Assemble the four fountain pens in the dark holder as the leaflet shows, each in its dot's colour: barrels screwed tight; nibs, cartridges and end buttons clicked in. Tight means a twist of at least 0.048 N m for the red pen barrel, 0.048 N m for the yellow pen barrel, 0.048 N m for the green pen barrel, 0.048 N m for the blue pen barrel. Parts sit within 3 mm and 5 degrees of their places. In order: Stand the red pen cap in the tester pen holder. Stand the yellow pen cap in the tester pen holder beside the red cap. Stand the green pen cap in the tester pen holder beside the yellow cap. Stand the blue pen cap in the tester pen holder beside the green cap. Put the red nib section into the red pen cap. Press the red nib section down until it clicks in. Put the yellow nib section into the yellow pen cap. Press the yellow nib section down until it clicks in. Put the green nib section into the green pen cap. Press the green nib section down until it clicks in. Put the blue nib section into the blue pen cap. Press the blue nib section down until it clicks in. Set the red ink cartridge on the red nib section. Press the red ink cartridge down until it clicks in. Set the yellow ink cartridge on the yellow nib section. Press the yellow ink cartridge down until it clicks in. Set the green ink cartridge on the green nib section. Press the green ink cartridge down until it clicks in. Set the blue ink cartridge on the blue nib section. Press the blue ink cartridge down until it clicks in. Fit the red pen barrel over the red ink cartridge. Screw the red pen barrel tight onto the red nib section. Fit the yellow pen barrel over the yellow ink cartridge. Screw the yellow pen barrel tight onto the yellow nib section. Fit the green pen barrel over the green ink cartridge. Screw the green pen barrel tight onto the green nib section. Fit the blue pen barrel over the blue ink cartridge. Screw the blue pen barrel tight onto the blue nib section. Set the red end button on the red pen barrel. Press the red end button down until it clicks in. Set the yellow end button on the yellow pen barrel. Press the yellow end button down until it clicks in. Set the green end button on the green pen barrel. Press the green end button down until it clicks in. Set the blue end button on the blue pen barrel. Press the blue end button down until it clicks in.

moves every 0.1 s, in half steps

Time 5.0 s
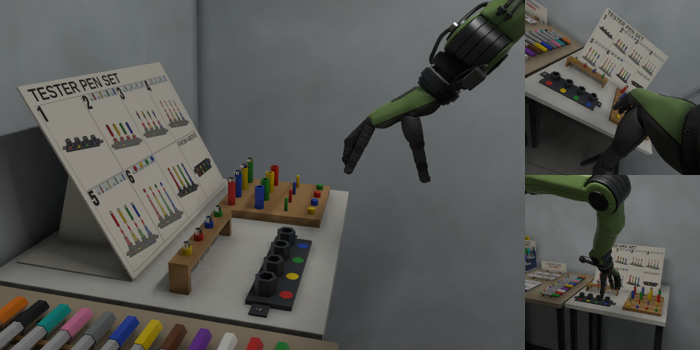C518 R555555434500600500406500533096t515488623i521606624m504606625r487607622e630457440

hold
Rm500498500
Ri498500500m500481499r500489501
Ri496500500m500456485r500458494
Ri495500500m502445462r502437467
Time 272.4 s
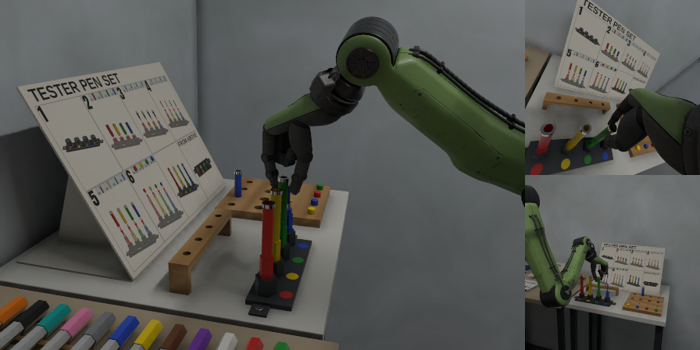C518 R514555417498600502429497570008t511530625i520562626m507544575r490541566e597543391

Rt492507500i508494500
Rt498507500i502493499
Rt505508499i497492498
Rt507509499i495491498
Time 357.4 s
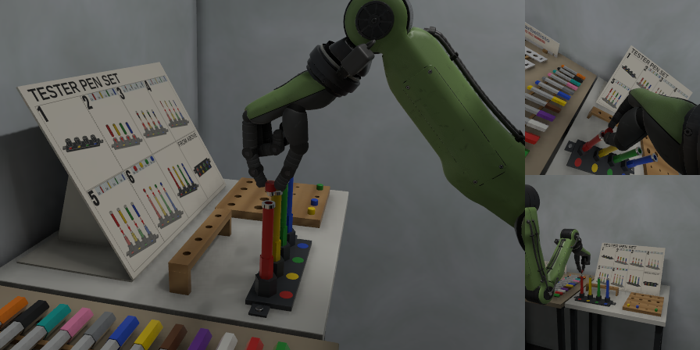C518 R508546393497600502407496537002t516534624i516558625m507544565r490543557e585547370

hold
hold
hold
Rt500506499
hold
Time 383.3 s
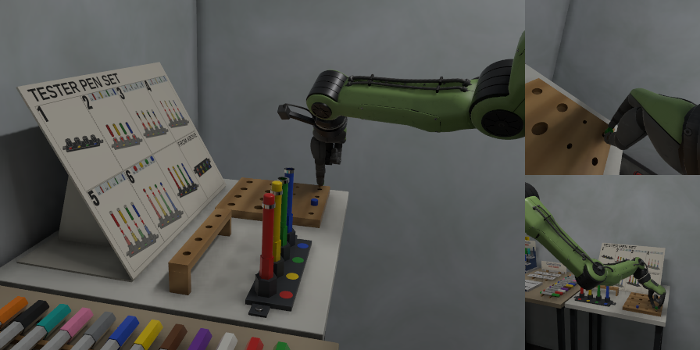C518 R537576491501600504523496597002t515534624i516559626m506544564r490542557e592524422

R492434480500518500500
R487422463500514500500
R482422440500502500500
R476432421499490499500
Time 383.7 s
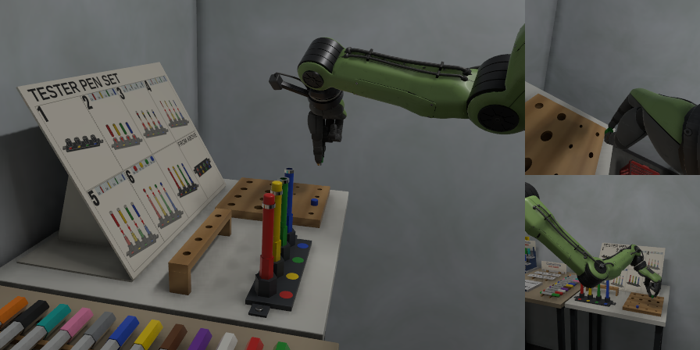C518 R534562484501600505532495595002t515534624i516559626m506544564r490542557e592522423

R475450411499478499500
R473464410499468499500
R473476413499464499500
R473480418499462499500
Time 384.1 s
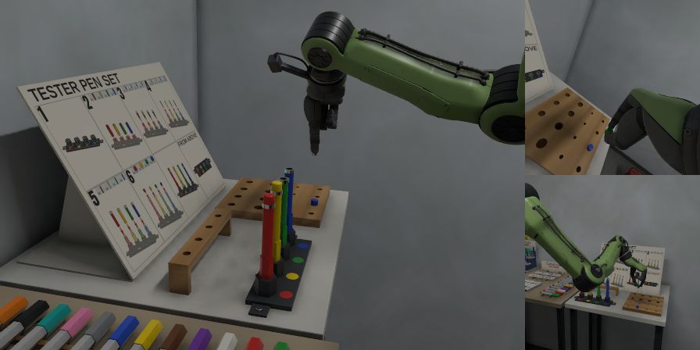C518 R529553466501600505512495599002t515534624i516559626m506544564r490542557e595526419

R474484426500464500500
R474484428500464500500
R474484428500462500500
R477484428499462499500
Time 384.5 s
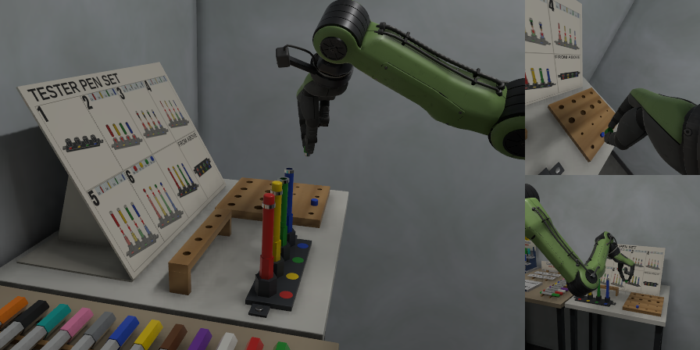C518 R524549451500600505486495599002t515534624i516559626m506544564r490542557e597530415

R477486428499464499500
R477486428500464500500
R477484428500464500500
R477484428500464500500
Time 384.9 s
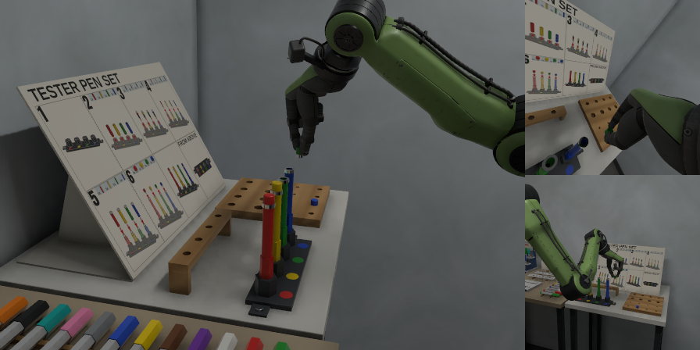C518 R520546437499600505461495592002t515534624i516559626m506544564r490542557e596534408

R476486430500464500500
R476488430500462500500
R477492431500464500500
R480496437499468501500
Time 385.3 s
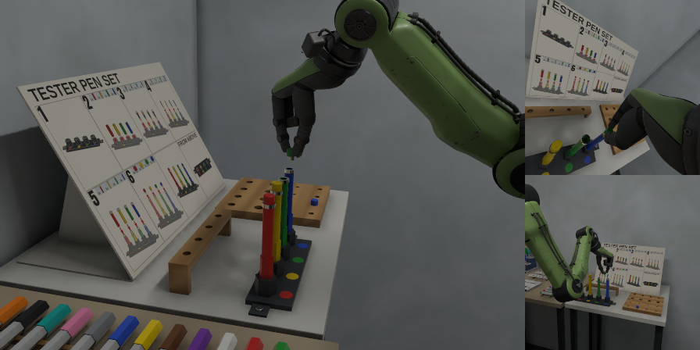C518 R516543423498600504438495579002t515534624i516559626m506544564r490542557e592539399

R485508454499476501500
R492518474499486499500
R499516490499494499500
R500508497
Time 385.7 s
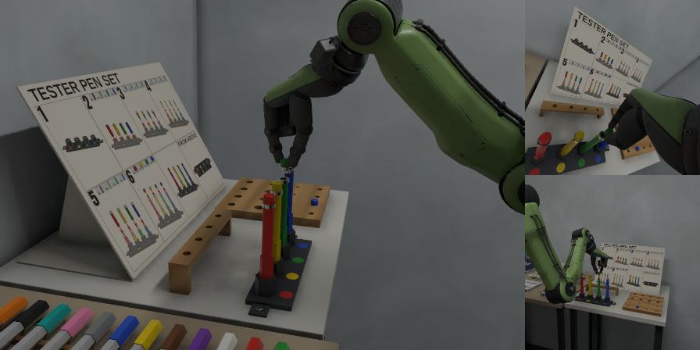C518 R514546417498600504429496571002t515534624i516559626m506544564r490542557e592542393

hold
hold
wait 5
R497504500
R496508501500498500500
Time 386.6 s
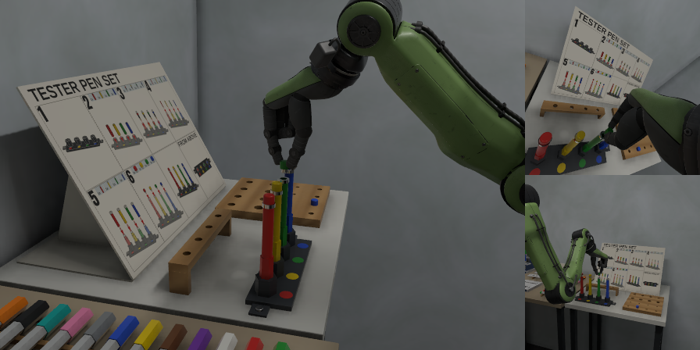C518 R513546417498600503429496571002t515534624i516559626m506544564r490542557e592542393

R497514500
R500518500500498500500
R500516500
R500512500
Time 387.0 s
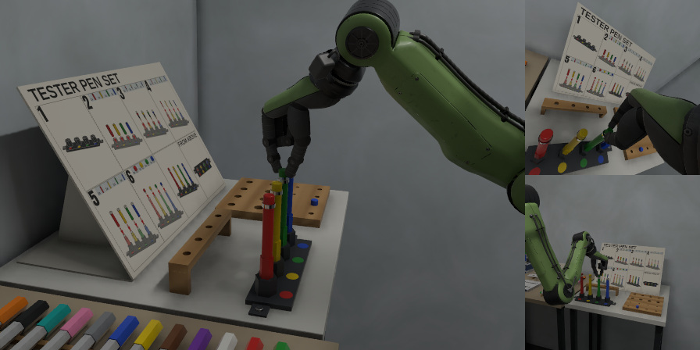C518 R513550417498600503428496570002t515534624i516559626m506544564r490542557e594542392

R500506500
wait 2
Rt501503499i501496499
Rt500501500i500499500
R500500500t500499500i500502500
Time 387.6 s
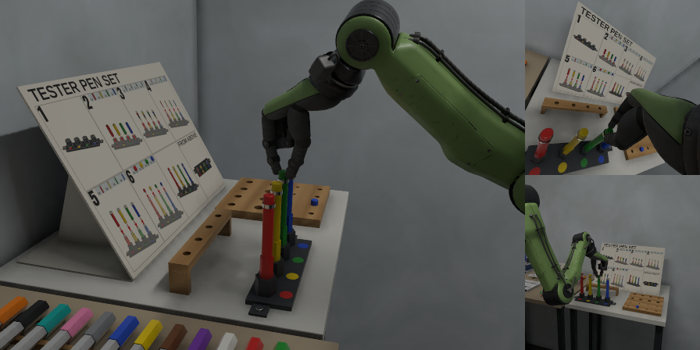C518 R513550417498600503428496570003t515533625i516559626m506544564r490542557e594542392

Rt500497500i500503500
Rt500496500i499504500
Rt500496500i499505500m500500502r500499502
Rt500498500i499503500r500499505
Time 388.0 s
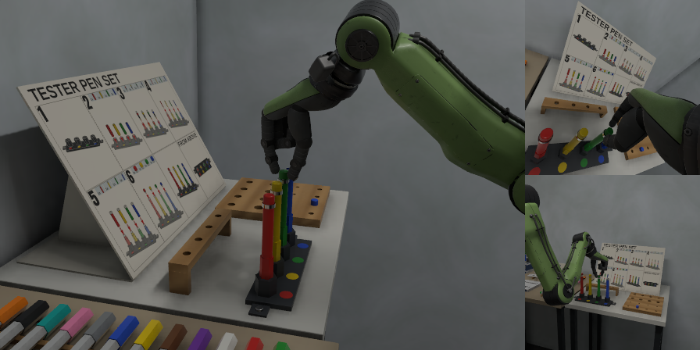C518 R513550417498600503429496570010t515529625i515564626m506544565r490541558e594542392

Rm500499507r500499506
Rr500499506
Rm500501504
Rm500500502
R499498499m500500502r500500501
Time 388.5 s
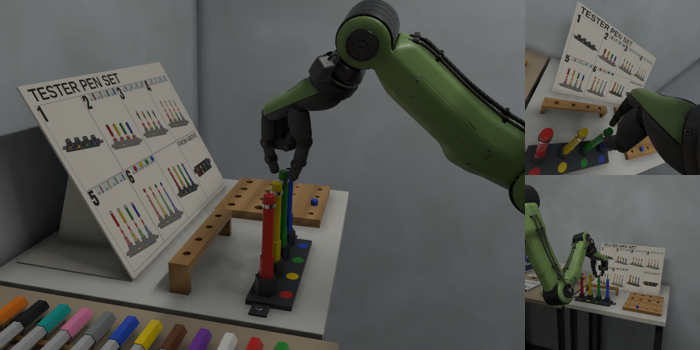C518 R513550417498600503428496570010t515529624i515565626m507544571r490540565e594542392

R503492497504496504500
R506484495508492509500m500500502
R514484492512488513500
R523490487514484517500
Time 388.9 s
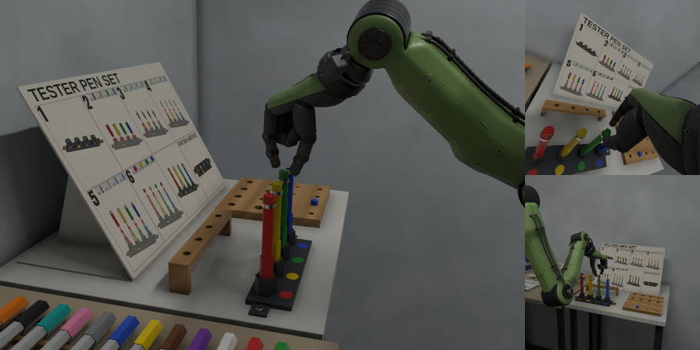C518 R514548416492599508426489566010t515529625i515565626m507543574r490540566e599542393

R526498484514484517500
R522506488512484516500
R512512492508488512500
R504514496503492506500
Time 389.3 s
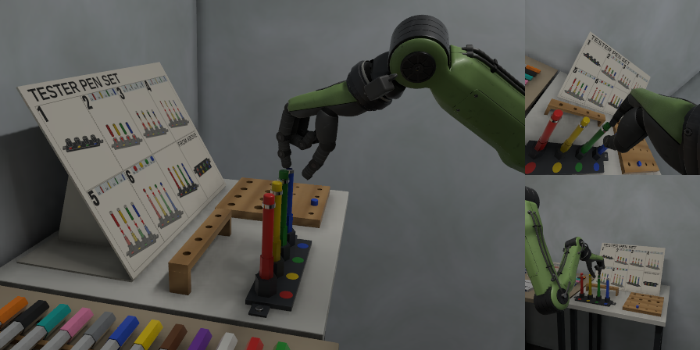C518 R518548414480597515421475556010t515529625i515565626m507543574r490540566e614540393

R500512497
R500514500500498500500i500499499
R503520503
R504526504
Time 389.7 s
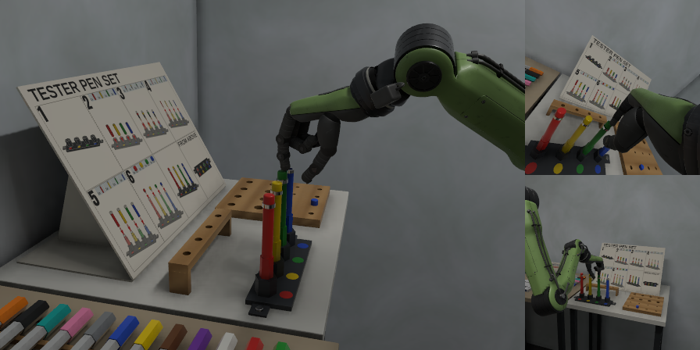C518 R518549414477596515420473554011t515529624i515566626m507543574r490540566e616539393

R504530504499500496500
R503536503i500496500
R503538503497500494500i501494500
Ri501492499
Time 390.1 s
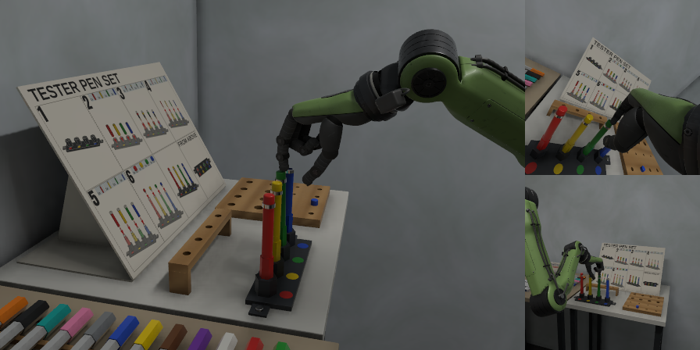C518 R518550414475595516420470552013t515529625i514570626m507543574r490540566e619538394

R503536506i501490499
Ri502488498
Ri502487498
Ri502485497
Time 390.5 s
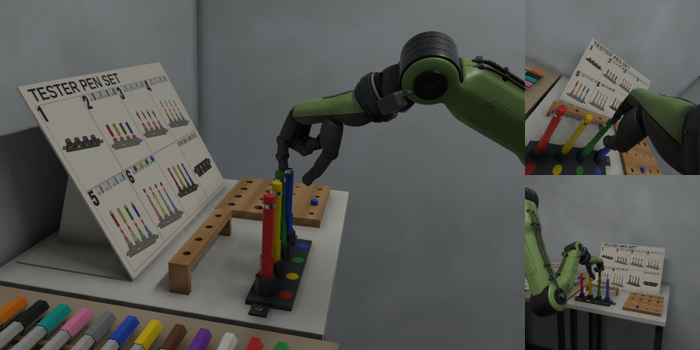C518 R518550414474595516420470552013t515529625i514571626m507543574r490540566e619538394

Ri502484497
Ri502484497
Ri502484497
Ri502486497
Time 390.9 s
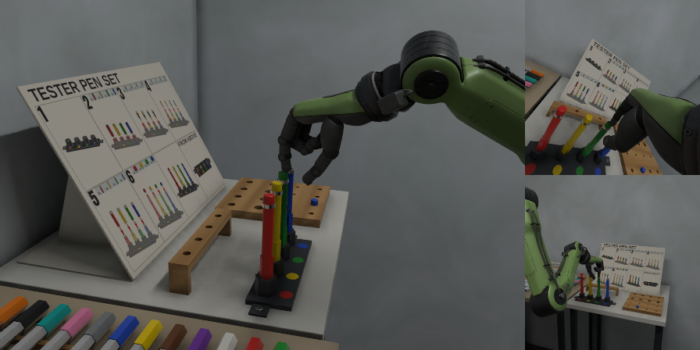C518 R518549414474595516420469552010t515529625i515565626m507543574r490540566e619538395

hold
hold
R503516506496508487500t500499500i502490497
R503494506495512486500
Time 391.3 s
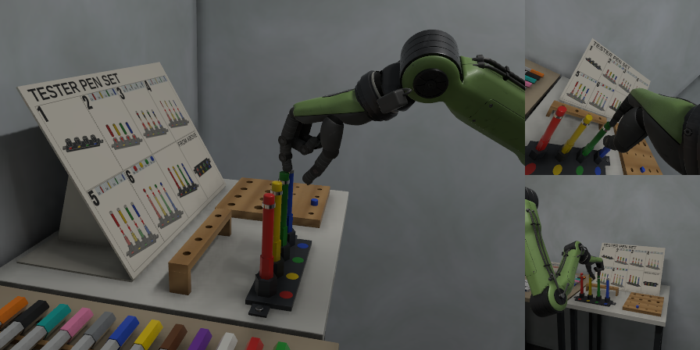C518 R519549414475596516421471553009t515529625i515562625m507543574r490540566e618538395

R501480510495514488500
R502472514496516493500i500501500
R509478533496522496500i498509502
R514490556496528496500i498510503
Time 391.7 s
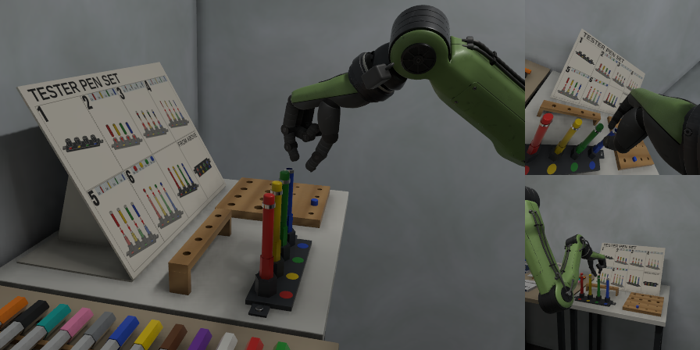C518 R520545418482597515426477563008t515528625i516558624m507543574r490540566e612538398

R516502573496534496500
R516508578496536496500
R516510576496538496500
R516508573496538496500i500501500
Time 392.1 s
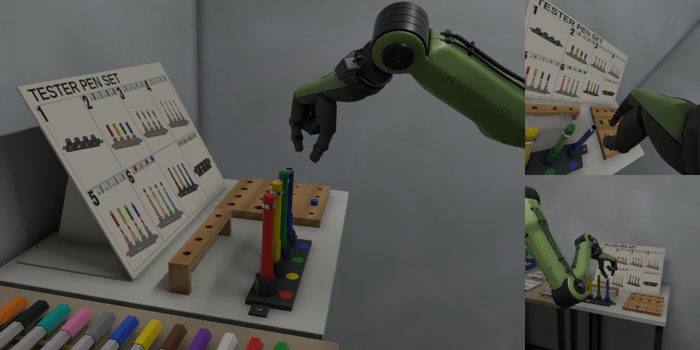C518 R523546433489598515443482580011t515528624i515565626m507543574r490540566e611533409

R516508570497538497500
R515510568497536497500
R515514568496536498500
R515516568496538498500
